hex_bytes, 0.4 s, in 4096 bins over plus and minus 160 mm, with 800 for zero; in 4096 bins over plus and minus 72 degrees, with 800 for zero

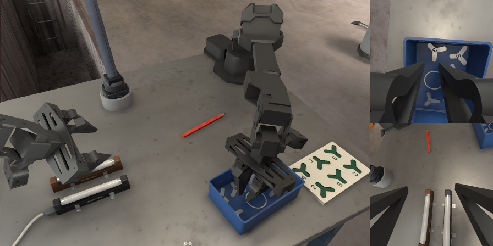R -176 430 394, 45 70 56, 53 29 -80, 66. L 129 520 335, -10 99 -14, -55 6 83, 19. Camera 598, 0 69 73, 100 0 0

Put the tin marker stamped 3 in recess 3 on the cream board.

8008008008008008000007D2852A697B97C0805B42
